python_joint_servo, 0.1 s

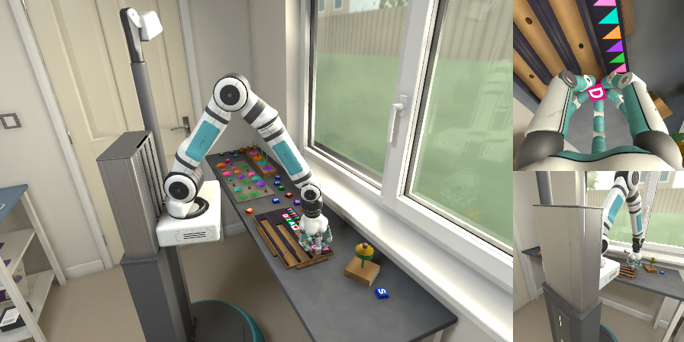R joints 10 27 123 6 24 42, 514 -67 50, 12 2 -99, 53 -84 4, 28, tips 0 -21 147, 19 -5 146, 12 16 145, -14 20 147, -23 -7 147. Torso joints 647. Base. Camera 243 -909 776, 7 90 -42, 99 -10 -6
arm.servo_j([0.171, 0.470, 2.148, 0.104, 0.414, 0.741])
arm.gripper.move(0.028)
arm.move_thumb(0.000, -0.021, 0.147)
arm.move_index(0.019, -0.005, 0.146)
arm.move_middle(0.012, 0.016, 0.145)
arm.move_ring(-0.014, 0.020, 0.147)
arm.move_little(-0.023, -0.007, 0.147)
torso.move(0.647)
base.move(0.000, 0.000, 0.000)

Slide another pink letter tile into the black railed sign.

arm.servo_j([0.172, 0.475, 2.148, 0.118, 0.411, 0.727])
arm.gripper.move(0.012)
arm.move_thumb(0.000, -0.014, 0.143)
arm.move_index(0.012, -0.007, 0.143)
arm.move_middle(0.007, 0.016, 0.144)
arm.move_ring(-0.009, 0.009, 0.142)
arm.move_little(-0.011, -0.004, 0.141)
